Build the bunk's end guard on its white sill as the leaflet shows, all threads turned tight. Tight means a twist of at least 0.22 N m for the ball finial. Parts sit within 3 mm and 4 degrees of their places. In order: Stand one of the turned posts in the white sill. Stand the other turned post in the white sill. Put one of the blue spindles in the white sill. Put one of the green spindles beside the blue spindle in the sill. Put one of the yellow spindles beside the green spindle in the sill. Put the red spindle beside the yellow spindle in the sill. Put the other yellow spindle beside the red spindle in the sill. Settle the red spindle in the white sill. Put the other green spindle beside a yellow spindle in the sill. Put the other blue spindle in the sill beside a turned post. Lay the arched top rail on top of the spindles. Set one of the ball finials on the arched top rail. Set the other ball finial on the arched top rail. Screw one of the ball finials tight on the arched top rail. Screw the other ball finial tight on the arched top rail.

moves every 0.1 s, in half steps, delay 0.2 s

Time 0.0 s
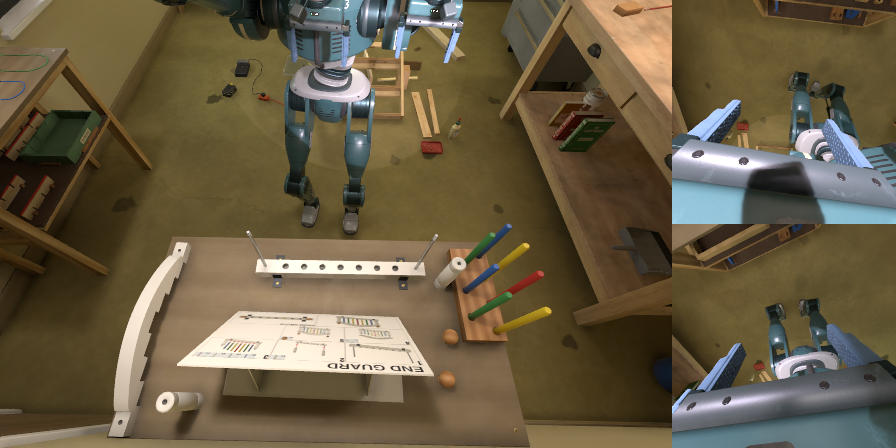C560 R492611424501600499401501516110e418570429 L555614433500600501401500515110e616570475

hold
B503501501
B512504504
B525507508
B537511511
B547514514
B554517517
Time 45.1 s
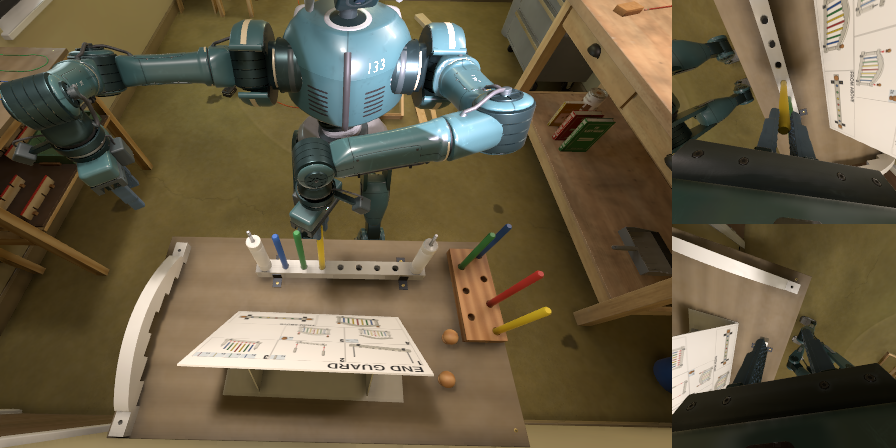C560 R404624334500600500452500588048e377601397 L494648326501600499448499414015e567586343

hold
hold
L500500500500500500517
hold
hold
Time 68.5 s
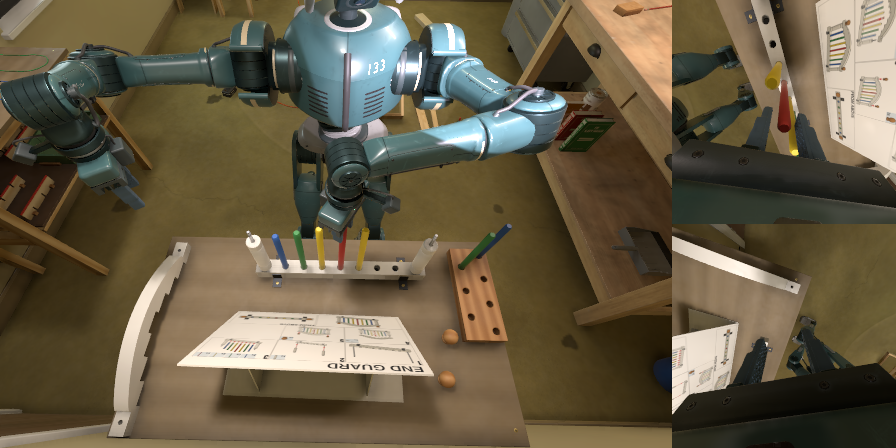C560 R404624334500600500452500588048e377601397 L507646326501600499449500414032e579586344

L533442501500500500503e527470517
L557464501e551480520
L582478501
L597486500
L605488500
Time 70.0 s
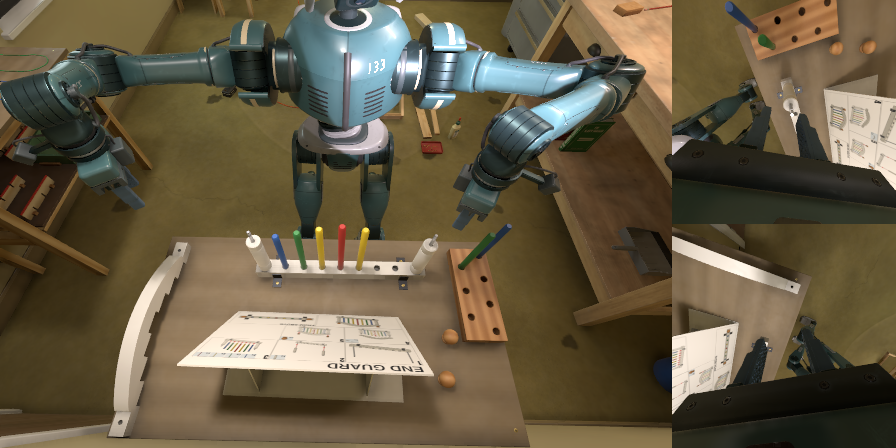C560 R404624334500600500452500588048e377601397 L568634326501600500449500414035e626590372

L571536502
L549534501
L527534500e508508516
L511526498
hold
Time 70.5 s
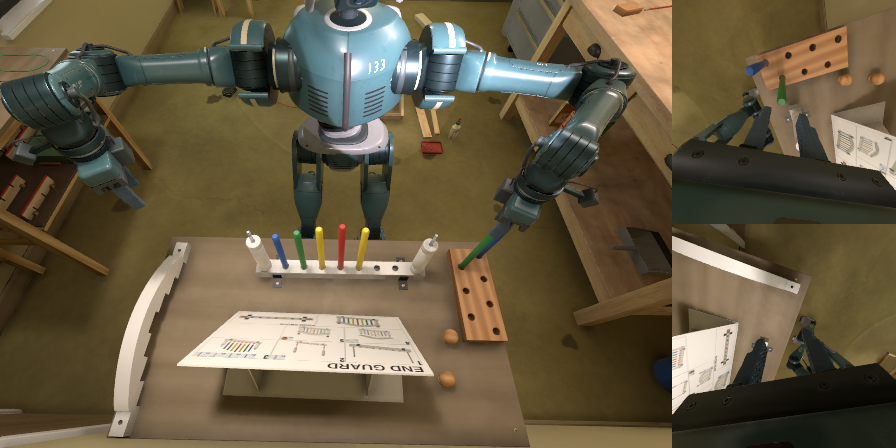C560 R404624334500600500452500588048e377601397 L589643327501600500449500414035e635599385

hold
hold
L500518500502500500500
L500536500502500500491
L500546500
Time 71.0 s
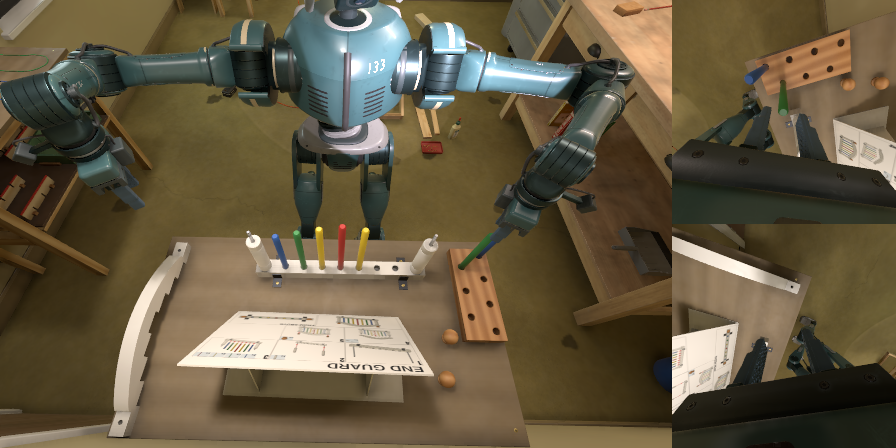C560 R404624334500600500452500588048e377601397 L590647327501600500449500414035e636599386

L500544500
L500538500
L500528500
L500516500
hold
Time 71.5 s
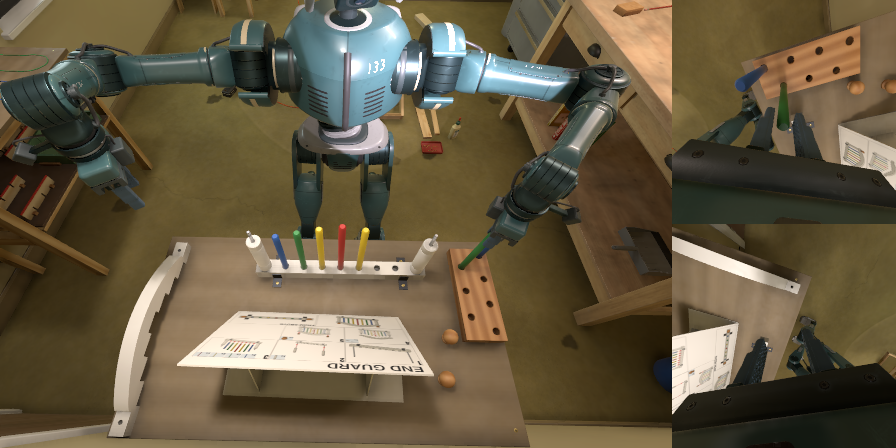C560 R404624334500600500452500588048e377601397 L590657327501600501449501414026e636602386

hold
L500498500500500500474
hold
L500500500
hold
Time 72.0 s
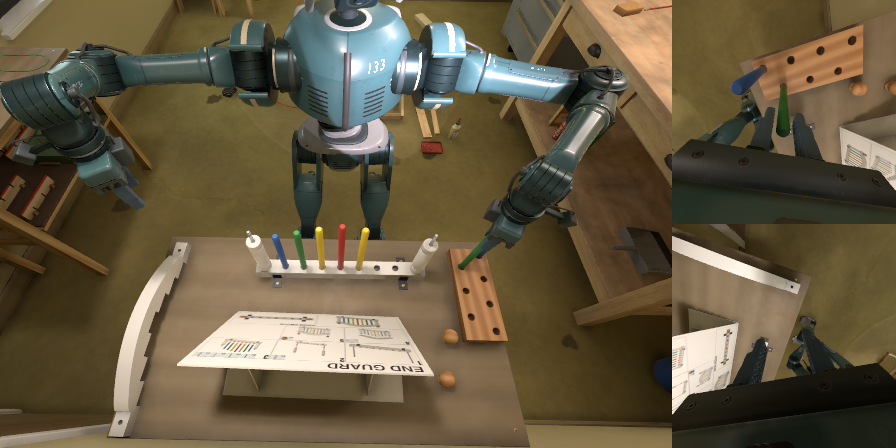C560 R404624334500600500452500588048e377601397 L590659327501600501449501414021e636603386

L500496500
L500474500
L498450500
L495440503
L488444507
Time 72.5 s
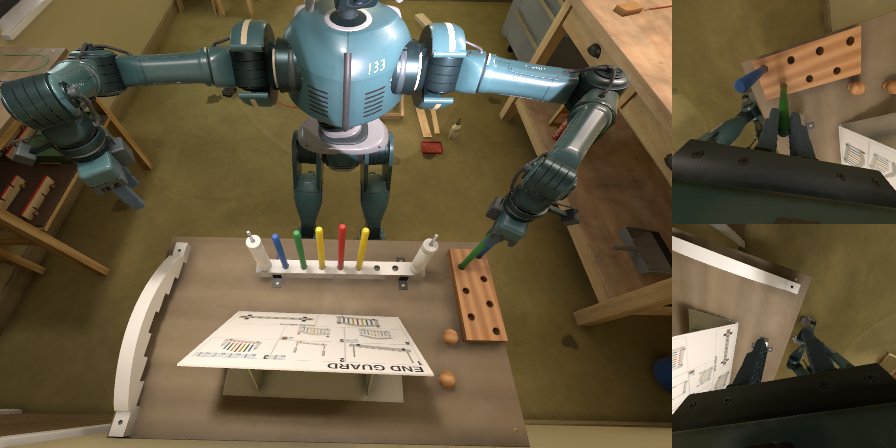C560 R404624334500600500452500588048e377601397 L590655327500600501449501414015e636602386

L469460517
L449478527e491480488
L424488534
L405488535
L393492526
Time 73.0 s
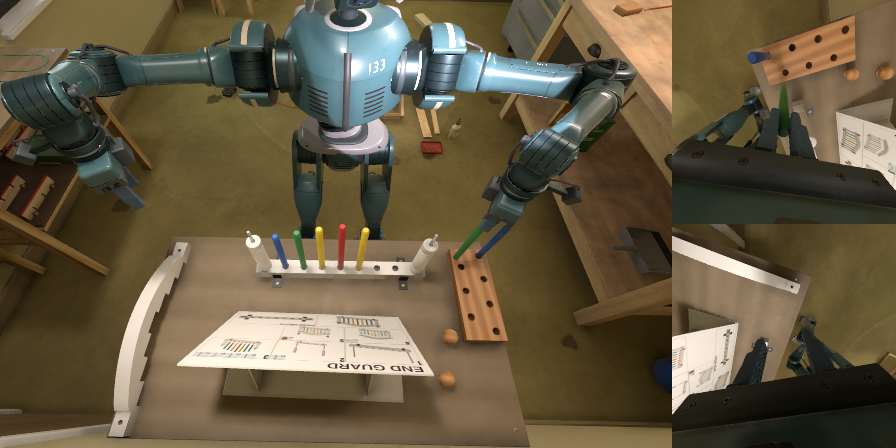C560 R404624334500600500452500588048e377601397 L582645331501600501449501414015e635598384

L392496512
L393498493498500501500e435470425
L392498479498500501500e427468425
L394500469e418472428
L401500465
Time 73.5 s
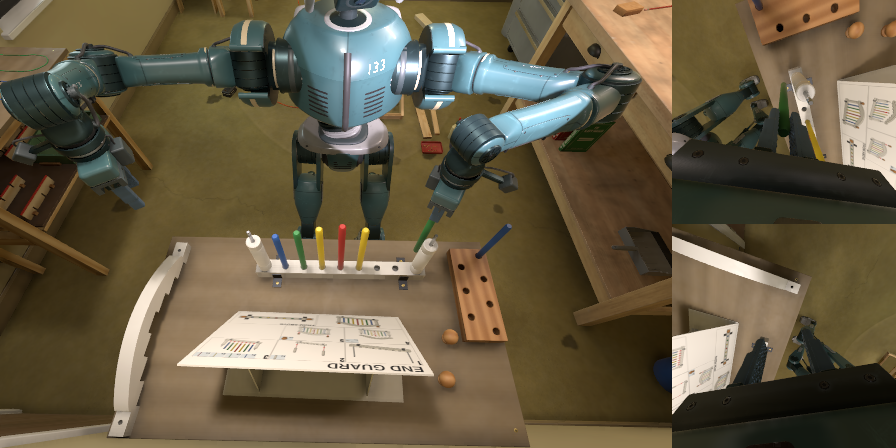C560 R404624334500600500452500588048e377601397 L555643334501600500449500414015e624592369

L418500464
L437502471
L461510481
L481518492
L495516497
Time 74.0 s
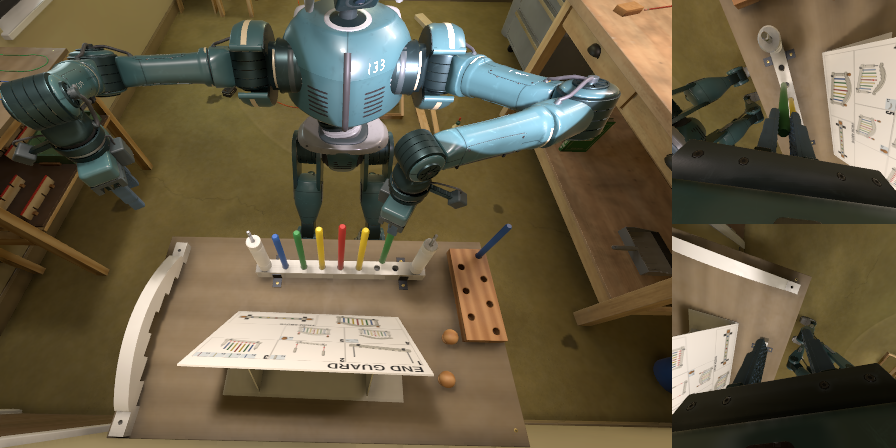C560 R404624334500600500452500588048e377601397 L533644326501600500449500414015e604587353

hold
L500500500
hold
L500502500
L500514500
L502528500498500500500
L502534500
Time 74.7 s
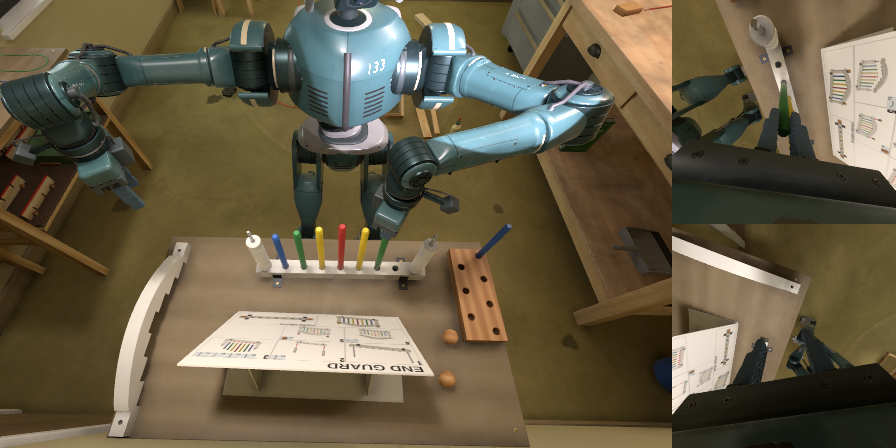C560 R404624334500600500452500588048e377601397 L531646325501600499449500414015e602588351

L500532500
L500528500
L500524500
L500514500
hold
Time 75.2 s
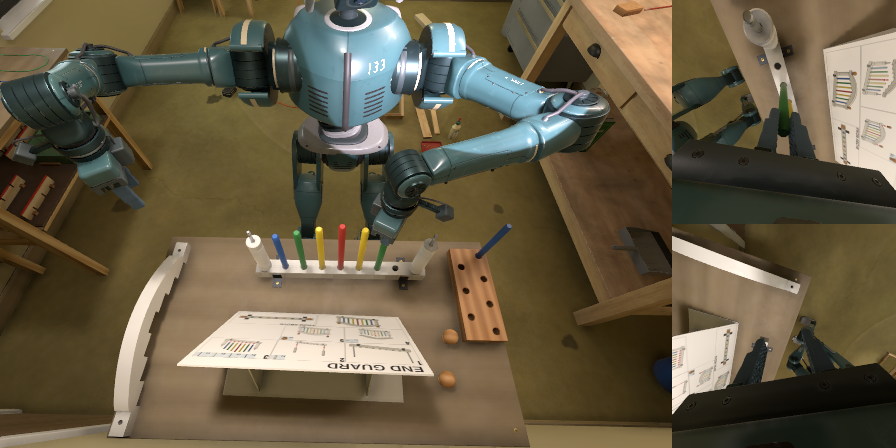C560 R404624334500600500452500588048e377601397 L532654326501600499449499414015e602592351

hold
L500500500500500500517
hold
hold
hold
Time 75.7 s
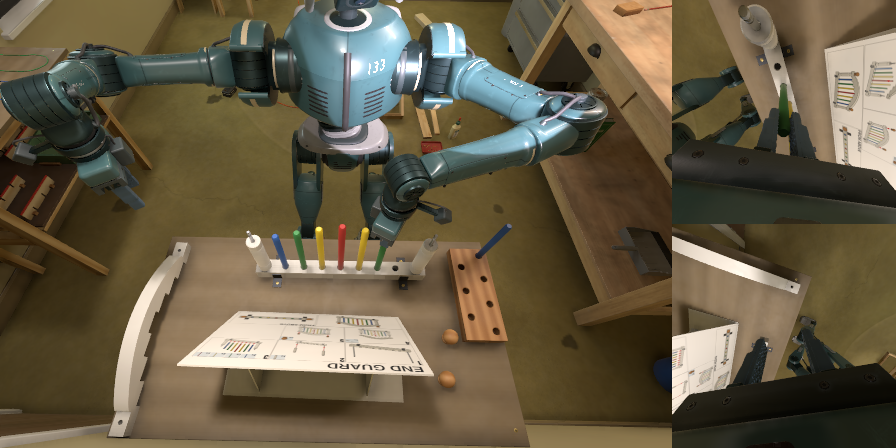C560 R404624334500600500452500588048e377601397 L532656326501600499449499414020e602593350

L500496500
L500474500
L500448500
L508432502
L520434503500500500503e514466520
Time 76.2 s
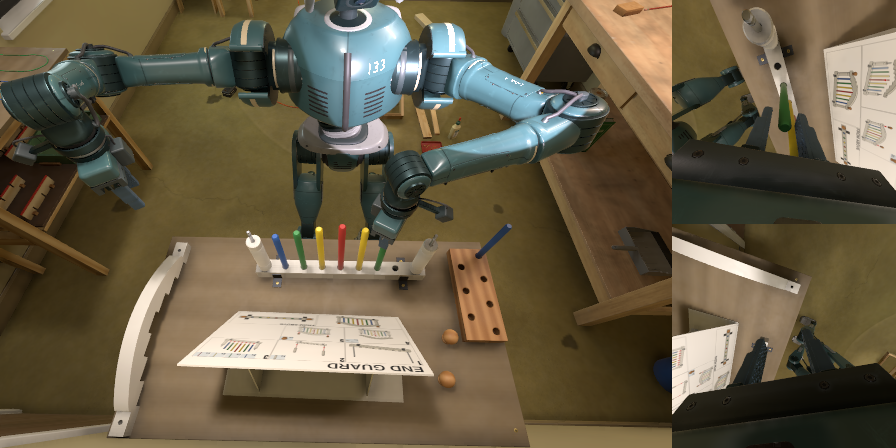C560 R404624334500600500452500588048e377601397 L532652326501600499449499414032e602592351

L544452506
L568472508
L590484511
L604486514
L609488515502500499500
